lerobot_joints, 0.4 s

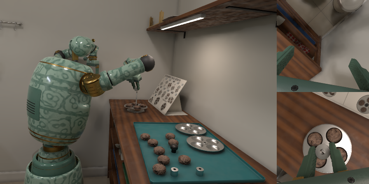R joints 136 32 -107 108 -117 82 44, 590 -104 181, 49 8 -87, 17 -98 0, 26. L joints 143 57 -99 114 164 -128 105, 445 263 241, 0 0 -100, 0 100 0, 110. Torso joints 183. Base. Camera -511 -1144 450, 72 67 -19, 69 -72 6
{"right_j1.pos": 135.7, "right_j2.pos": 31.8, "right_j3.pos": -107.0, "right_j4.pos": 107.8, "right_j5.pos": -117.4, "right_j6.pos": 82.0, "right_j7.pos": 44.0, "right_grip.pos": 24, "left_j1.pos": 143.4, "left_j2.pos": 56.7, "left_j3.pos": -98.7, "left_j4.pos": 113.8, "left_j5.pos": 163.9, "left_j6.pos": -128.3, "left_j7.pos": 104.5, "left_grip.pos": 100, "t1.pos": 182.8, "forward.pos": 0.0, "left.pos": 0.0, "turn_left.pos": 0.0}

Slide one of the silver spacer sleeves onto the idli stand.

{"right_j1.pos": 134.8, "right_j2.pos": 31.0, "right_j3.pos": -107.1, "right_j4.pos": 105.7, "right_j5.pos": -117.5, "right_j6.pos": 81.3, "right_j7.pos": 43.2, "right_grip.pos": 19, "left_j1.pos": 143.4, "left_j2.pos": 56.7, "left_j3.pos": -98.7, "left_j4.pos": 113.8, "left_j5.pos": 163.9, "left_j6.pos": -128.3, "left_j7.pos": 104.5, "left_grip.pos": 100, "t1.pos": 182.8, "forward.pos": 0.0, "left.pos": 0.0, "turn_left.pos": 0.0}
